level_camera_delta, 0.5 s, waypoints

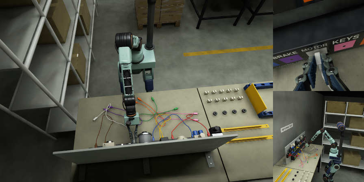R -51 1094 298, 6 77 -64, -100 0 -10, 13. Base. Camera 1164, -3 85 53, 100 3 0

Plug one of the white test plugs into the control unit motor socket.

R500498501500500500520 B500500500
